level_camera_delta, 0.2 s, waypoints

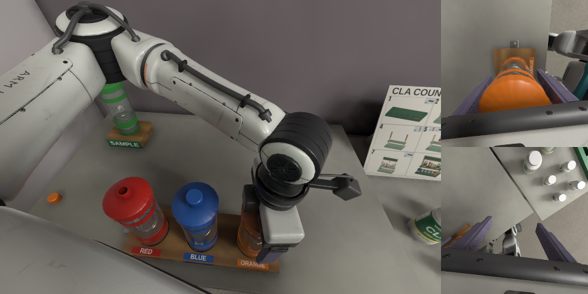R 394 233 90, 0 100 1, 63 1 -78, 100. L 81 408 135, 0 100 0, 2 0 -100, 100. Base. Head 21 48. Camera 509, 0 74 67, 100 0 0

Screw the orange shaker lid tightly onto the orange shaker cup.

R500500500 L500511500500480499470
